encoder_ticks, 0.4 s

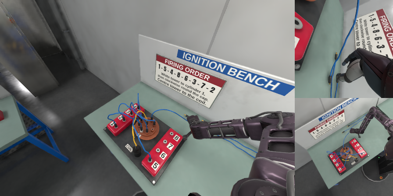R joints 64 66 -115 103 0 -60 81, 436 -388 935, 6 -51 -86, 100 1 6, 16, tips 12 19 105, 13 59 105, 5 36 62, -8 34 55, -18 33 50. Torso joints 846. Base. Camera 129 -21 1569, 68 -15 -72, -22 -98 0
2771,2796,734,3224,2043,1366,2974,16,12,19,105,13,59,105,5,36,62,-8,34,55,-18,33,50,846,0,0,2048

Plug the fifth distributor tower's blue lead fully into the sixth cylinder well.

2780,2745,745,3057,2221,1367,3000,16,12,19,105,12,59,105,5,37,62,-8,34,55,-18,33,50,845,0,0,2048
